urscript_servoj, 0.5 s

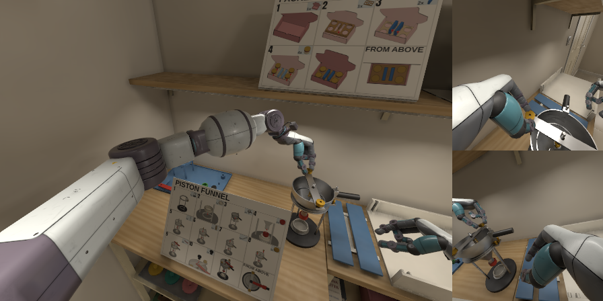R joints 57 100 -80 119 17 1 125, 518 -445 175, 27 71 -65, 93 -36 0, 10, tips 21 37 153, 23 80 154, 8 54 93. L joints 90 11 -80 69 102 -53 11, 736 -255 268, -39 -34 -86, -66 75 0, 10, tips 22 -36 153, 24 -76 155, 9 -56 79. Torso joints 552. Base. Camera 139 10 695, 85 9 -52, 10 -99 0
servoj([1.0035, 1.7405, -1.3977, 2.0820, 0.2930, 0.0149, 2.1783]) # right
rq_move(234) # right
set_thumb([0.021, 0.037, 0.153]) # right
set_index([0.023, 0.080, 0.154]) # right
set_middle([0.008, 0.054, 0.093]) # right
servoj([1.5784, 0.1922, -1.3986, 1.2055, 1.7727, -0.9192, 0.1969]) # left
rq_move(234) # left
set_thumb([0.022, -0.036, 0.153]) # left
set_index([0.024, -0.076, 0.155]) # left
set_middle([0.009, -0.056, 0.079]) # left
set_torso([0.552])
set_base([0.000, 0.000, 0.0000])

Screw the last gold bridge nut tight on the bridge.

servoj([1.0076, 1.7412, -1.4018, 2.0847, 0.2930, 0.0132, 2.1776]) # right
rq_move(233) # right
set_thumb([0.021, 0.036, 0.153]) # right
servoj([1.5635, 0.0013, -1.2732, 0.8174, 1.9734, -1.2871, -0.3873]) # left
rq_move(255) # left
set_thumb([0.022, -0.046, 0.151]) # left
set_index([0.026, -0.065, 0.152]) # left
